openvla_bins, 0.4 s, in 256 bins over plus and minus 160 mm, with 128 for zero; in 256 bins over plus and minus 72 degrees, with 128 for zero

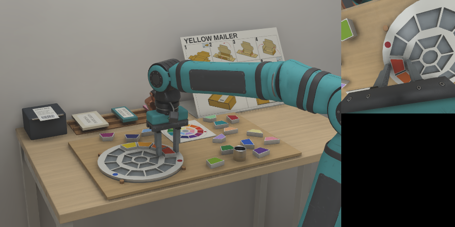R -9 104 1492, 0 93 36, -90 16 -40, 44. Camera 667, 0 -93 -36

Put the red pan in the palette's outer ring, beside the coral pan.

129 117 125 129 130 129 101
